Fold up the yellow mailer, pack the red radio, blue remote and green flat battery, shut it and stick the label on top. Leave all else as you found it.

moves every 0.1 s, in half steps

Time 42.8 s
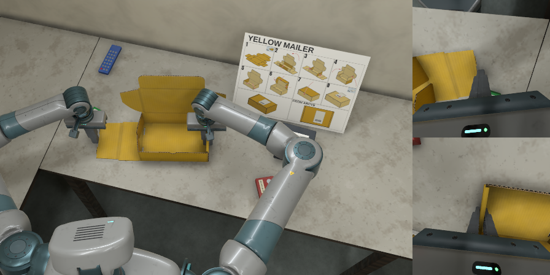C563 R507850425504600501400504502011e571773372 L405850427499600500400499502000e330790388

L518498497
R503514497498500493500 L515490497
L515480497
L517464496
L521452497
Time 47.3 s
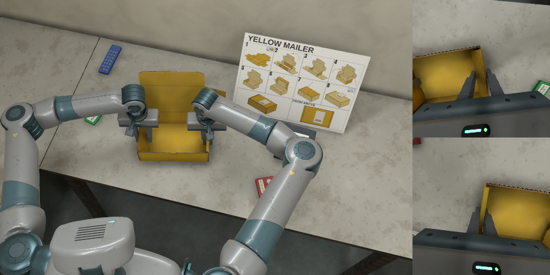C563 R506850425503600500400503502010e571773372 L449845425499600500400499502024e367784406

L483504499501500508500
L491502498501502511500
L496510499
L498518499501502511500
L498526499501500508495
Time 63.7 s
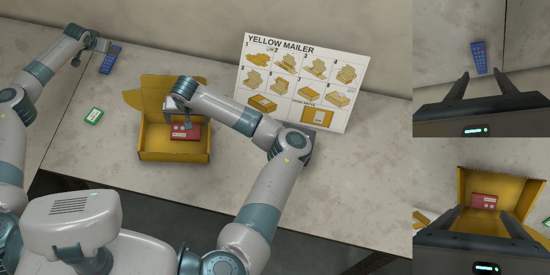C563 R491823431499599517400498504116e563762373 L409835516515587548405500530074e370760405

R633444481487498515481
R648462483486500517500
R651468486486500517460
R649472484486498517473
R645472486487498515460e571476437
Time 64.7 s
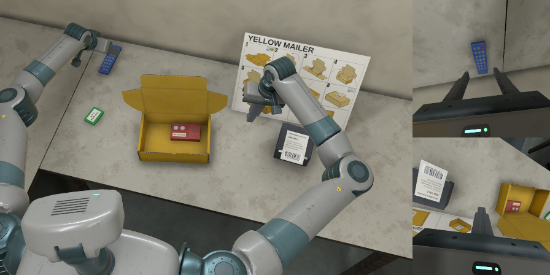C563 R541810426479598501402479504000e593754350 L410834516515587548405500530074e370760405

hold
hold
hold
hold
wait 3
L498532496
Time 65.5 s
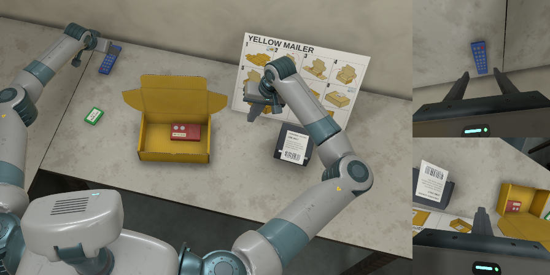C563 R541810427479598501402479504000e593754350 L410834516515587548405500530074e370760405

R498498499 L497564497
L498582496
R498498499 L500568497
L500538497
L500516494502500501460
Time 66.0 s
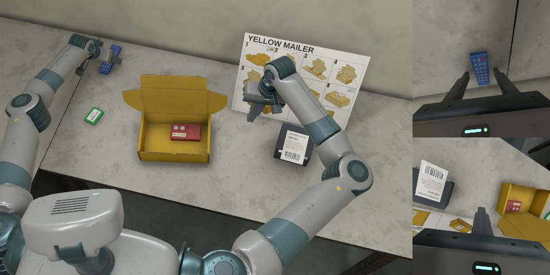C563 R541810427479598501402479504000e593754350 L409848517515587547405500531074e378767404

L500500494502500501460
L500496494500500500460
L500496494500500500460
L500490494
L501462490500504500500
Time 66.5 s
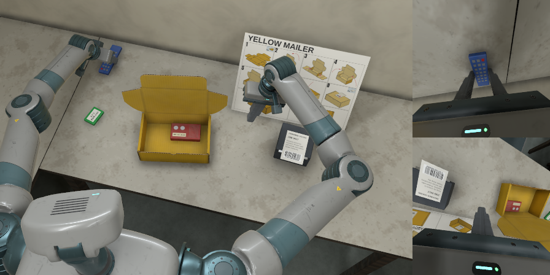C563 R541810427479598501402479504000e593754350 L409848516515587547405500531041e378767404

L500430479500508500500
L497418451500520500500e401466487
L497428419500534500500e376470474
L495444391498546499500e366478460
L496456368498558499500e366488448
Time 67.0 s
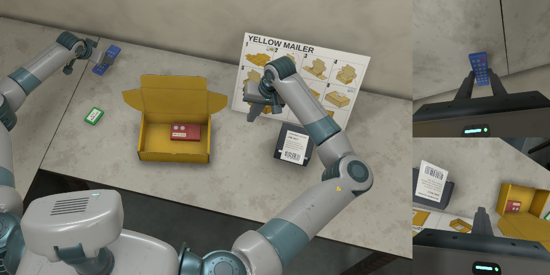C563 R541810426479598501402479504000e593754350 L409834503524586544413499549041e356761400

L497464351497566497500e373490440
L499468340497570497500
L497470336497572497500
L499472334498572499500
L497472336498574499500
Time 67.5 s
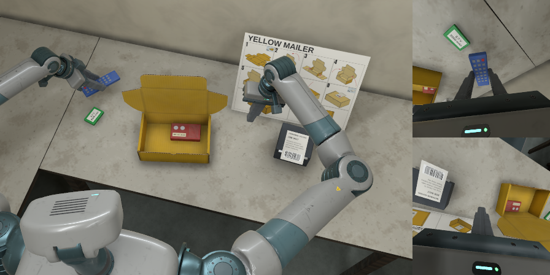C563 R541810427479598501402479504000e593754350 L409828470542586527447499585041e330759386

L500472335498574499500e433482449
L502472337497572500500
L513472338497570500500
L534474351497564500500
L575482377498548499500
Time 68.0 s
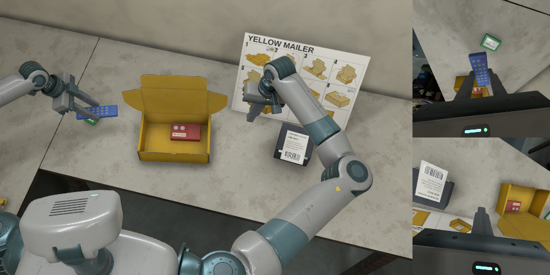C563 R540810426479598501402479504000e593754350 L412822437549587504494499600041e318756376

L614490408498532499500
L643496435e570520559
L655500453e588522569
L658500461e600522571
L659500464e608522570
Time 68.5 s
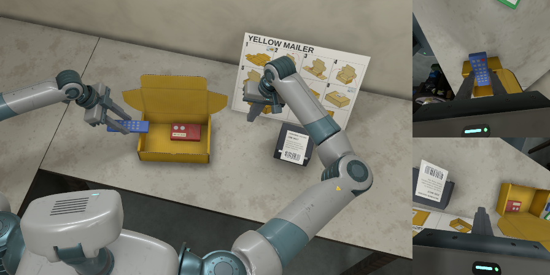C563 R541810427479598501402479504000e593754350 L442822425550587498504500600041e330759386

L659500464
L659500464
L657500465
L649500466
L631500469
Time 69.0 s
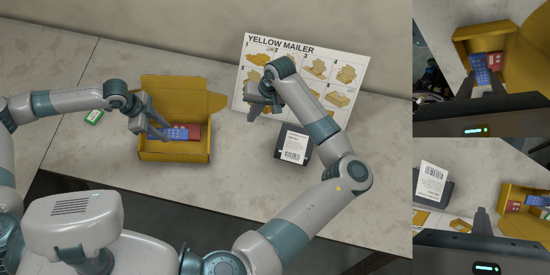C563 R541810427479598501402479504000e593754350 L475823419549587498504500600041e356764399

L599498476
L557498485
L524498494
hold
hold
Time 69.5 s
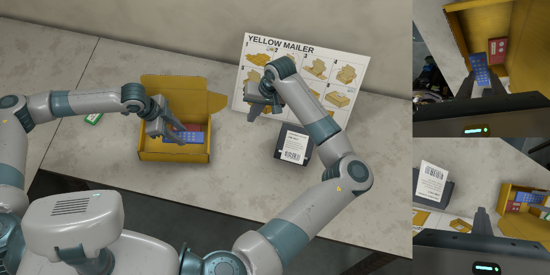C563 R541810427479598501402479504000e593754350 L486823416550587498504500600041e368766402

hold
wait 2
L497496497
L496496499
hold
L496498499
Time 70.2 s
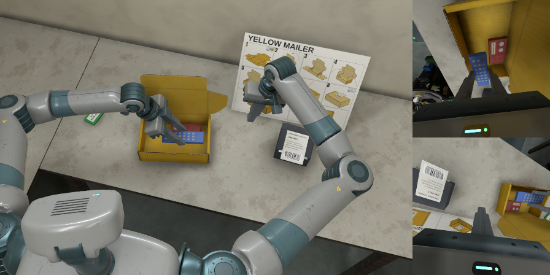C563 R541810427479598501402479504000e593754350 L485823416550587498504500600041e368766402

hold
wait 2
L497536497e502518494
L497576497e505536488
L495608496
L496612499
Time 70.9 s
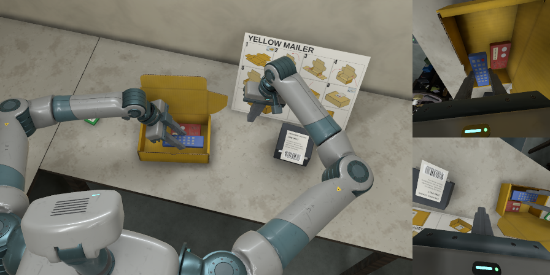C563 R541810427479598501402479504000e593754350 L485836416550587498504500600041e368773400

L497594497
L497570497
L497538497
L498514499500500500510
L498502499500500500507
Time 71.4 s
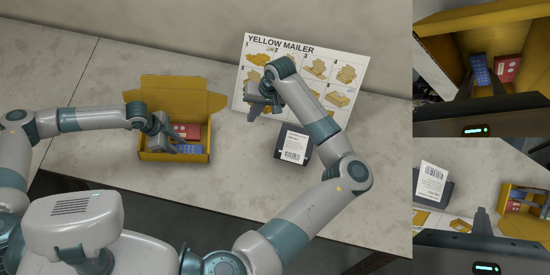C563 R541810427479598501402479504000e593754350 L485848416550587498504500600049e369778398

hold
hold
L498492499
L498460499
L498420499
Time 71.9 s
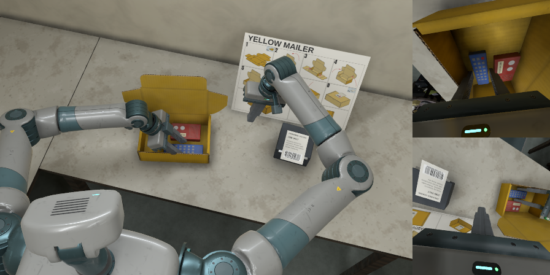C563 R541810427479598501402479504000e593754350 L485844416550587498504500600048e369778398

L493378499500498500500
L482360500499494502500e481420526
L439380504498480506500
L392416511494464510500
L352458514491452514500
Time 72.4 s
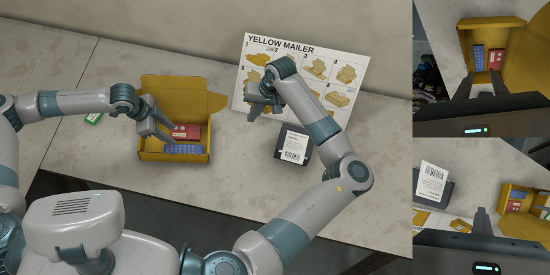C563 R541810427479598501402479504000e593754350 L474821418547588503490501599048e361764401

L337484517490446515505
L333500524489444517500
L335510534489442517505
L344522552489442517500e418480457
L352532567490442518505
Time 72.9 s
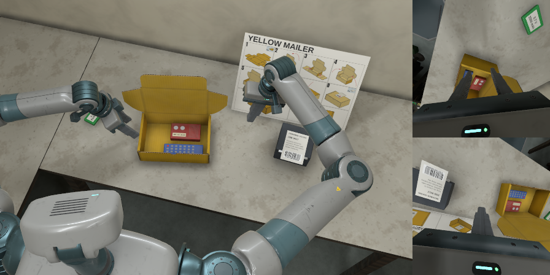C563 R541810426479598501402479504000e593754350 L439822425533594513450505587062e338759391

L359540580490442518500
L364544587490442518505
L364546590490444518500
L370544589491444516511
L382540578493450515500e496496499
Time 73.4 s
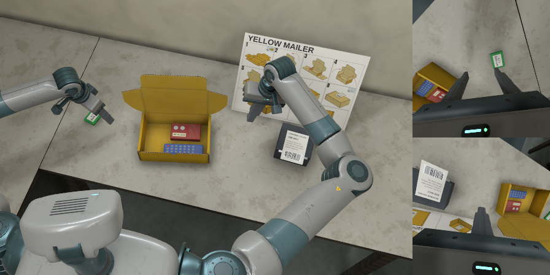C563 R541810427479598501402479504000e593754350 L411832444515598515419503558078e330758386

L403532565494458513500e503500503
L440518541498474509500e506498505
L472506518
L492500504
hold
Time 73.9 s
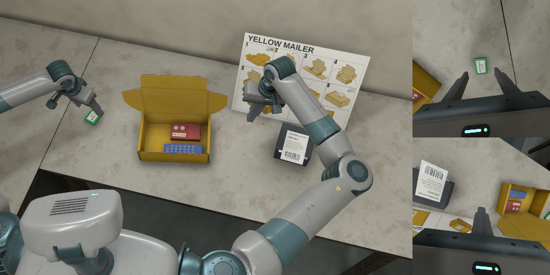C563 R541810427479598501402479504000e593754350 L400835451508598515411500545078e330757386

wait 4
L503498497
hold
hold
L501498498
hold
hold
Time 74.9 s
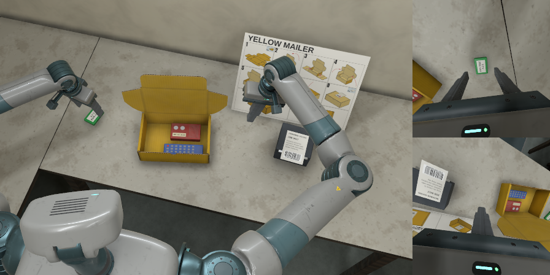C563 R541810427479598501402479504000e593754350 L401835451508598516411500545078e330757386

hold
L500534500500504500500
L503566500500510500500
L503582500
L503566500
L501538498
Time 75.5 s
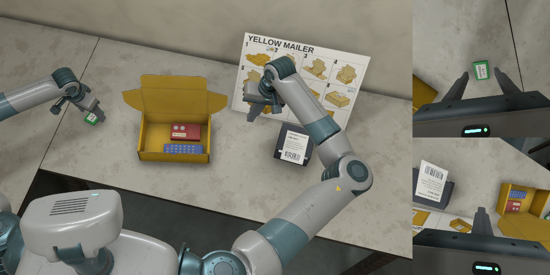C563 R541810427479598501402479504000e593754350 L401847451509599515413500549078e332763386

L500516497502500501460
L500502497502500501460
L500498497500500500460
L500498497500500500490
L501492498500500500490
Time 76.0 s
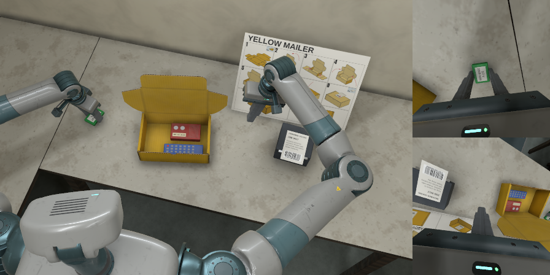C563 R541810427479598501402479504000e593754350 L401849451508599515413500549045e333764386

L507460495500498500490
L519424487500496500500
L548400465500488500500e504460517
L583400439500480500500
L612414419500472500500
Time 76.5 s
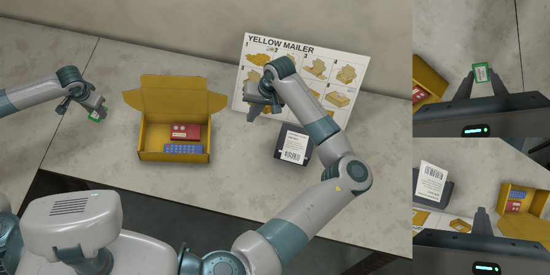C563 R540810426479598501402479504000e593754350 L410833445507598516409500542045e333758388

L627428411500468500500
L639442416497466500500
L649452432498466499500e620502562
L659470456498466499500
L663484480500466500500
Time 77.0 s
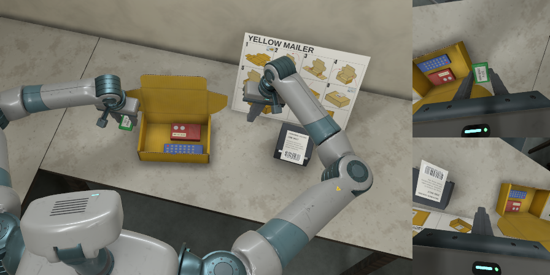C563 R541810427479598501402479504000e593754350 L445823431502599517401500516045e360759402

L652494497500470500500
L627498505500476500500
L580500502501484498500
L537498500
hold
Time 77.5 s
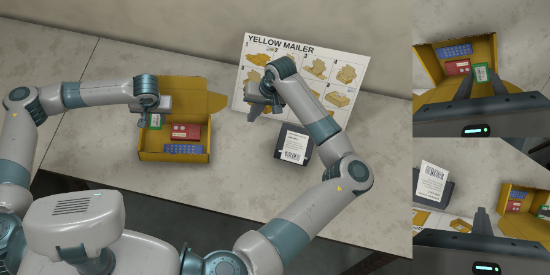C563 R541810427479598501402479504000e593754350 L462823432500598517400499504045e378761406

hold
hold
hold
hold
hold
L496498499
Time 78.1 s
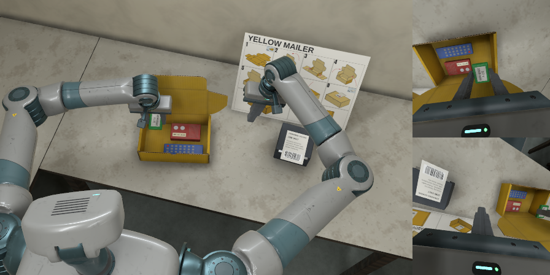C563 R541810427479598501402479504000e593754350 L462823432501598517400500504045e378761406

hold
hold
hold
L498538506
L497578510e508536491
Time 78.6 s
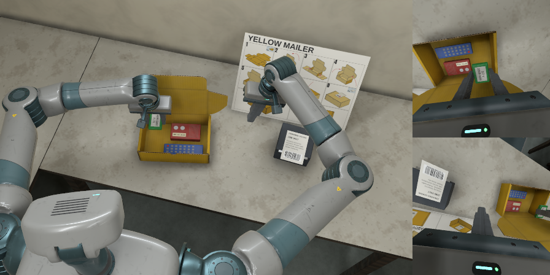C563 R541810426479598501402479504000e593754350 L462826432501599517400500504045e377761406

L497614510
L499616507
L499598502
L498572499
L497538497
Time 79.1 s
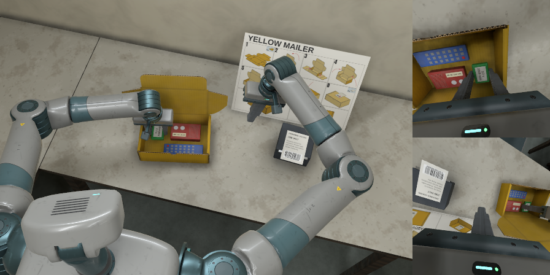C563 R541810427479598501402479504000e593754350 L461847434500599517400500504045e379772402

L498516499500500500510
L498502499500500500509
L500492497
L498460496
L498418496e497456516
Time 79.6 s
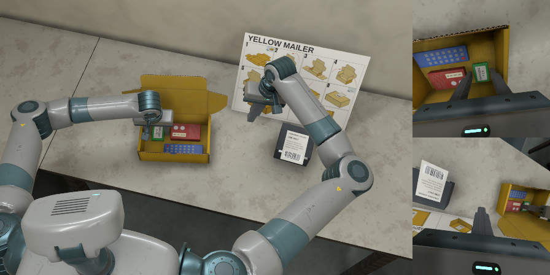C563 R541810427479598501402479504000e593754350 L461845434500599517400500504054e379773402

L499374492e495436522
L503348487e499420526
L510334485500500500500e509414526
L519330490502500501497e521410525
L526328493503500500500e535406524
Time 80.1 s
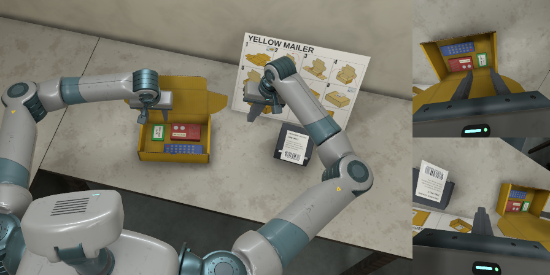C563 R541810426479598501402479504000e593754350 L464813432501598518400500504051e379757407

L529328496503500500487e537398521
L529330496e540372518
Re495500506 L528332500502500501486e538360511
L529348524502500501500e543372505
L529372553503500500476e547404500
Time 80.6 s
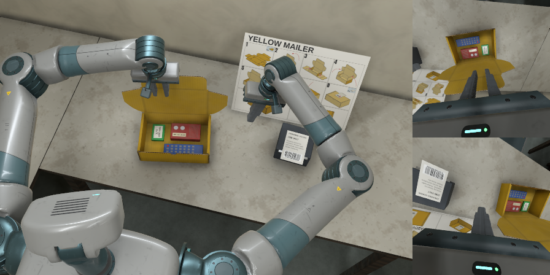C563 R541810426479598501402479504000e593754350 L470779434501598520400500504010e386731410

L523428575e543450499
L515480578
L506508558
hold
hold
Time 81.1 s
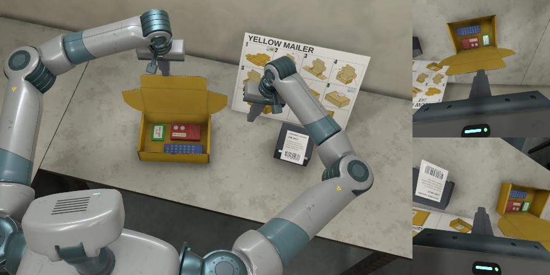C563 R541810427479598501402479504000e593754350 L473774446501598520400500504000e392725410

L497500497
hold
hold
hold
L498510499
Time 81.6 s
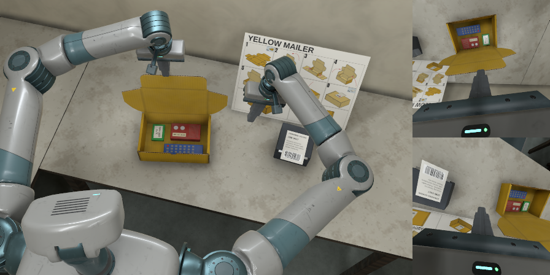C563 R541810427479598501402479504000e593754350 L474774446501598521400500504000e392725410

L500518494
L501518490
L499510486
L497506479
L496506471
